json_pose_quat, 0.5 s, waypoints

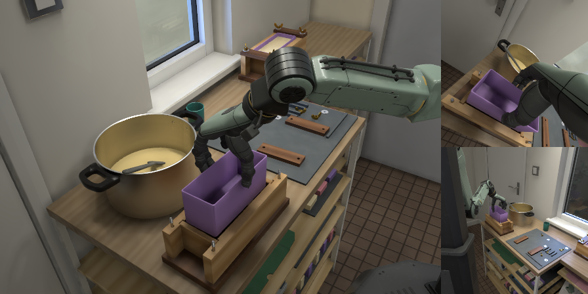R 622 -107 178, -1 3 -100, 64 -77 -3, 75, tips 19 7 149, 31 101 150, 8 101 150, -14 52 67. Base. Camera 757 498 703, -17 -78 -60, -97 24 -4
{"arm": {"position": [0.622, -0.107, 0.178], "rotation": [0.017, -0.940, -0.342, -0.001], "gripper": 0.075, "thumb": [0.019, 0.007, 0.149], "index": [0.031, 0.101, 0.150], "middle": [0.008, 0.101, 0.150], "ring": [-0.014, 0.052, 0.067]}, "base": [0.000, 0.000, 0.000]}

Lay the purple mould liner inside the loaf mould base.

{"arm": {"position": [0.621, -0.107, 0.172], "gripper": 0.061, "thumb": [0.020, 0.019, 0.149], "index": [0.030, 0.096, 0.150], "middle": [0.008, 0.095, 0.149]}}
